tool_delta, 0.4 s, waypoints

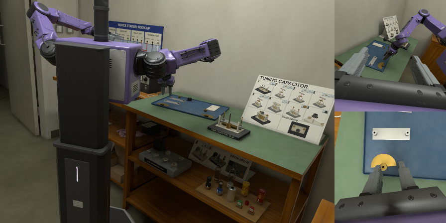R 36 419 1578, 12 91 40, 96 -1 -27, 37. L -309 118 1663, 95 19 -24, -24 0 -97, 94. Base. Camera 511, 3 32 95, 100 -9 0

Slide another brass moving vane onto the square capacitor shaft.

R502472526503501497500 L500500500 B500500500
